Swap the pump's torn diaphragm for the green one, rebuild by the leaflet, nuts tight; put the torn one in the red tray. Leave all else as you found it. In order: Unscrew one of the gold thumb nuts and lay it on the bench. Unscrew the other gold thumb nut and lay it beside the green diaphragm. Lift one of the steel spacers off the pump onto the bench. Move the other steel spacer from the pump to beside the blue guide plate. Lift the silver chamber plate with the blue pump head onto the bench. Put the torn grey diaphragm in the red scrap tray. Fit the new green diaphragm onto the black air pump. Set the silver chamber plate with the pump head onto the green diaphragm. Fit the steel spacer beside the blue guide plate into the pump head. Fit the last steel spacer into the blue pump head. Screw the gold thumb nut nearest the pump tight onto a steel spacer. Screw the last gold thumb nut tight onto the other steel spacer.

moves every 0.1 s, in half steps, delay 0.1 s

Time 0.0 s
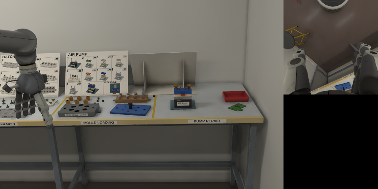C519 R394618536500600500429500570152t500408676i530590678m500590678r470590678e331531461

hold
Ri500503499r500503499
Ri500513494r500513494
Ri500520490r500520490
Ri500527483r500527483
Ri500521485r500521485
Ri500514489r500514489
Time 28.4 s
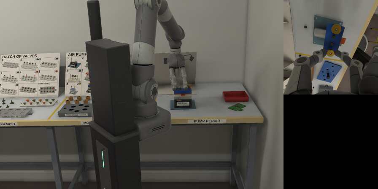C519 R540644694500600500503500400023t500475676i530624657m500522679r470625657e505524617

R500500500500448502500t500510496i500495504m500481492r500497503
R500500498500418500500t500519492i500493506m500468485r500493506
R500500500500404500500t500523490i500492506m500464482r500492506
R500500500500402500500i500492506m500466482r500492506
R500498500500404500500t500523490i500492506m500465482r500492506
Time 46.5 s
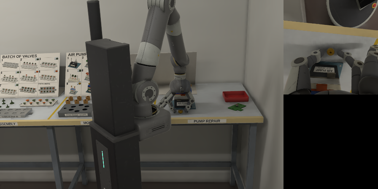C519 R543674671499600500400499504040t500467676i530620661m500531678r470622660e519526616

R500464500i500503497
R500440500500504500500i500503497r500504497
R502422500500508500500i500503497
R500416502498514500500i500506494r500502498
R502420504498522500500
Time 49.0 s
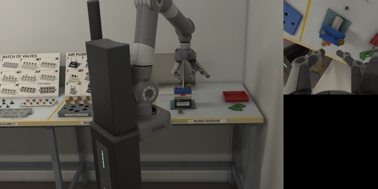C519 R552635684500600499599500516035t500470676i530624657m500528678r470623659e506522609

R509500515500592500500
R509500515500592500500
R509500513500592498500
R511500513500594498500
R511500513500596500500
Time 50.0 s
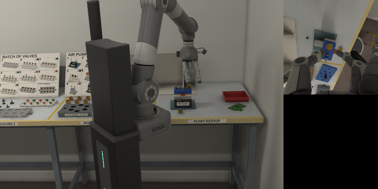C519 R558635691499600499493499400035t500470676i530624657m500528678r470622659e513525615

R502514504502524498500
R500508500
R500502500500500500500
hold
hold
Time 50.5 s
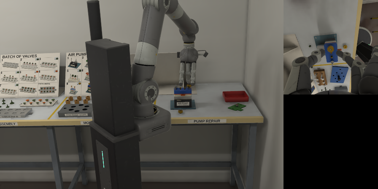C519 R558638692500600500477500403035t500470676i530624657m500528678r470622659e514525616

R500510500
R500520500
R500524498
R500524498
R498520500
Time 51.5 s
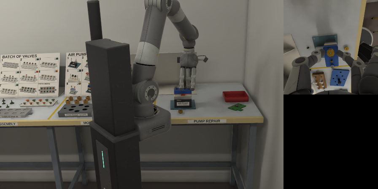C519 R558645692500600500477500403035t500470676i530624657m500528678r470622659e516526618

Rt500506500m500495500
Rt500506500m500495500
Rt500506500m500495500r500503497
Rt500506500m500495500
Rt500500499m500495500
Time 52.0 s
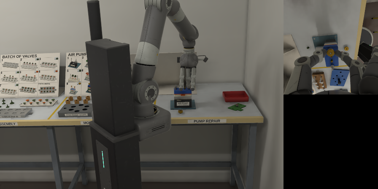C519 R558645692500600500477500403022t500476677i530624657m500522679r470621661e516526618

Rt500507497i500499501m500490496r500503497
Rt500520492i500494505m500472487r500500499
Rt500531485i500493506m500457475r500497503
R500500500t500534483i500492506m500454472r500494504
R500500500500498500500i500492506m500454472r500494504
R500498498500484500500i500492506r500493505
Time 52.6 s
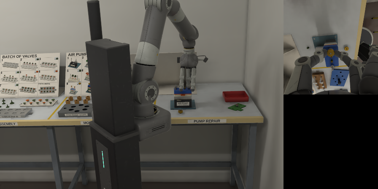C519 R558645692500600500477500403018t500478675i530616664m500520677r470614666e516526618

R500498498500466500500i500492505r500492505
R500498498500438500500i500492505r500492505
R500498498500414500500i500492505r500493504
R500498498500404500500i500492505r500493504
R500498498500402502500i500492504
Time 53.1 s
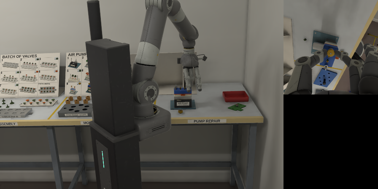C519 R558645692500600499531499405018t500478675i530604672m500520677r470604672e517526617

R500498498500402502500
R500498500502402502500i500495502r500497501
R500498500502402500500
R500498500500402500500e513502489
R500500500500402500500t500530485i500498501m500456474r500497501
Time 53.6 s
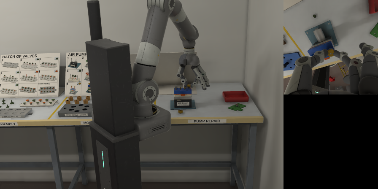C519 R558645692500600500595500469014t500481674i530596676m500517676r470598675e520527616

R500500498500402502500
R500500500500402502500
R500500500500402502500
R500500500500398500500
R500500500500398500500
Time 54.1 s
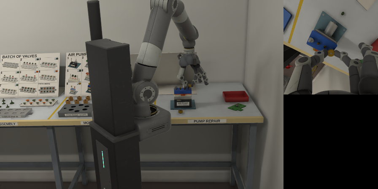C519 R558645692500600500580500560015t500480675i530595676m500518677r470595676e523527614

R500500500500398502500e521504490
R500500500498398502500
R498500500498398500500
R498502500500398500500
R498502500500398502500e527508488
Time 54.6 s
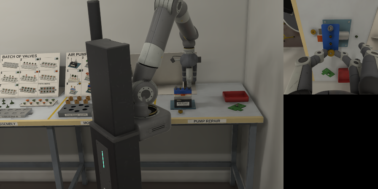C519 R558645692500600500495500600017t500479675i530595676m500519677r470595676e527528611

R498502500498396502500
R498502500498396500500m500454472
R498502498500396500500
R498502498500396500500e533514483
R498502498500428500500t500517493m500474489
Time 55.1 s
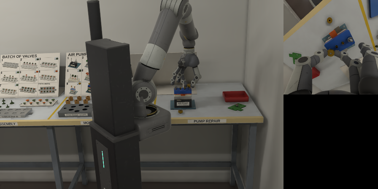C519 R558644692500600500413500550018t500479675i530595676m500520678r470595676e535531607

R498502498498484500500t500501500m500499500
R498502498498540500500t500499500m500501500
R498502498498582500500t500498500m500502500
R498502498500604500500t500497500m500503500
R500502500500606500500t500494500i500509496m500506500r500508496
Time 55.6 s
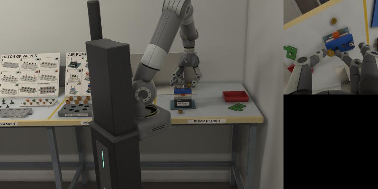C519 R558645692500600499425500566024t500475676i530595676m500523678r470595676e532530609

R502500500500604500500t500493500i500519490m500506500r500517491
R502498500500604498500t500496500i500519489m500504500r500517490
R500498500500602498500i500514490r500516489
R498500500500602500500i500510492r500514490
R500500500500602500500i500510492r500510492
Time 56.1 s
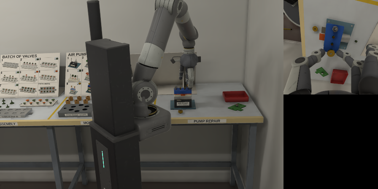C519 R558645692500600500515500599036t500470676i530616664m500528678r470616664e525528613

R502500500500602500500r500506495
R500500500500602500500e490498505
R500500500500602500500i500501499r500505496
R500500500500602500500
R500498500500600498500r500503497
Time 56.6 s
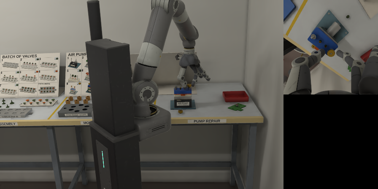C519 R558645692499600499591501542036t500470676i530624658m500528678r470623658e522527615

R500498500500598498500i500502498
R500500500500596500500
R500500500500596500500
R500500500500598500500
R500500500500598500500
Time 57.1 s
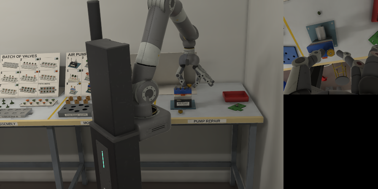C519 R558645692500600500587500451036t500470676i530623659m500528678r470625657e519526617

R500500500500598500500t500506500i500502498m500495500
R500500500500598498500
R500500500500596498500m500495500e496500502
R500500500500596500500t500506500i500502498m500495500
R500500498500588500500t500505500m500495500
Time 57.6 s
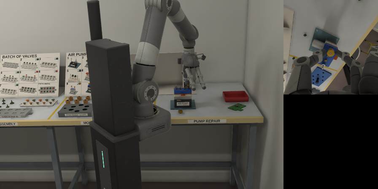C519 R558645692500600500511500401025t500475676i530622659m500523678r470625657e517526618

R500500500500540500500t500501500m500495500
R500500500500486500500t500507497i500502498m500490496r500499501
R502500498500440500500t500519492i500499500m500472487r500493506
R500500500500412500500t500531485i500496503m500457475
R500500500500402500500t500533483i500493505m500454472r500492506
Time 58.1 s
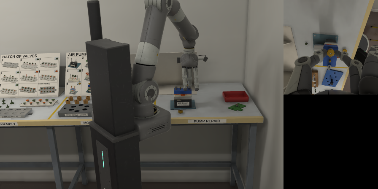C519 R558645692500600500513500401019t500477676i530619662m500520678r470621660e517526618

R500498500500402500500t500533483i500495504m500453472r500492506
R500498500500402500500t500532484i500497502r500492506
R500498500500402500500i500499501r500492505
R500498500500402502500r500492505e515502491
R500498500500402502500i500497502r500492505
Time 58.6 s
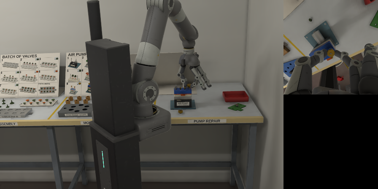C519 R558645692500600499588499452018t500478675i530610669m500520677r470609669e520527616

R499500494500402502500i500498501r500492505
R497500486498402500500r500492505
R498500480498400500500i500498501r500494503
R500500482498400502500i500496502
R504500482498400502500
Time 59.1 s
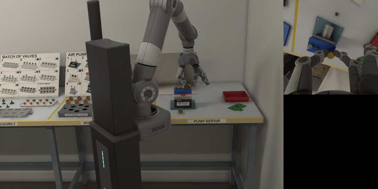C519 R557645694500600501590500544014t500480675i530606671m500517677r470598675e522527615

R509500483498400500500i500496502m500456473r500497501e519502486
R511500485498398500500i500496502
R513500487498398500500
R515500491500398500500i500496502
R516500495500398498500
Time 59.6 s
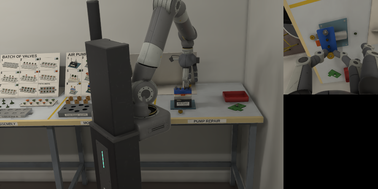C519 R556645693499600500514500599014t500480675i530600674m500517677r470595676e526528612

R516500497500398498500
R516500501500398500500i500497501e531512487
R516500503500398500500e535514487
R515500507502396498500e533512487
R513500509502394498500i500498500
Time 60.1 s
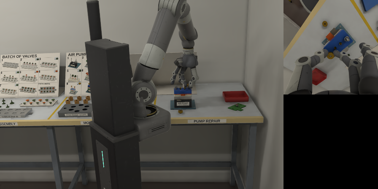C519 R557645691499600499425500567014t500480675i530596676m500517677r470595676e533530608

R511500511502416500500
R507500515502460500500
hold
hold
R500502504500500500500 B500500500
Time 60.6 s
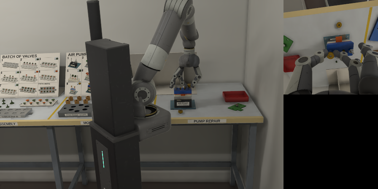C519 R558645690499600499403499524014t500480675i530594676m500517677r470595676e536531606

hold
hold
hold
R500500502500500500500
hold
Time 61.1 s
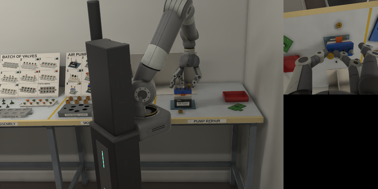C519 R558645690499600499403499524013t500480675i530594676m500517677r470595676e536531606

hold
hold
R500500500500500500500
hold
hold
Rt500526486m500464477
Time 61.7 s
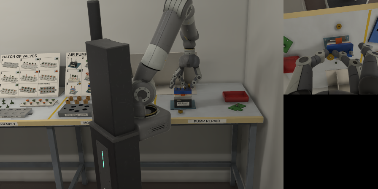C519 R557645688498600498403498523000t500488672i530594676m500505672r470595676e536531605

Rm500467479
Rm500468479
R504496520502506498500t500521488i500502500m500470480r500501500
R506496528504520496500t500509495i500510496m500485491r500510495
R507496534504540496500t500489501i500521488m500510502r500517491
